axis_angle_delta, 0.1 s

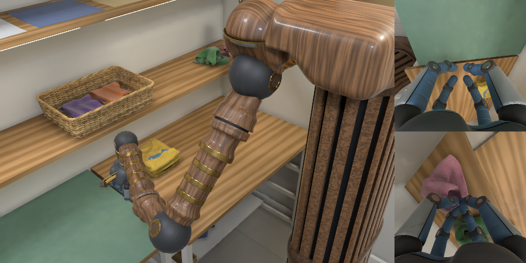R 815 -607 433, 32 -16 -94, -17 96 -22, 4, tips 0 -18 177, 11 -2 177, 1 5 179, -11 1 178. L 574 343 190, 24 -9 -97, 69 71 11, 28, tips 0 24 179, 24 0 179, 0 -24 179, -24 0 179. Base. Camera -410 944 1196, 59 -59 -55, -72 -69 -3

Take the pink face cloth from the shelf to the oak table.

right position: -0.6 0.2 1.1; rotation: -0.30 -0.95 0.00 1.6; gripper: 0.1; thumb: 0.0 2.7 -1.9; index: -3.9 0.2 -3.2; middle: -0.1 -4.2 -3.9; ring: 4.1 -0.1 -3.4
left position: 0.0 0.0 0.0; gripper: 2.9; thumb: 0.0 0.0 0.0; index: 0.0 0.0 0.0; middle: 0.0 0.0 -0.1; ring: 0.0 0.0 0.0
base: 0.0 0.0 0.0
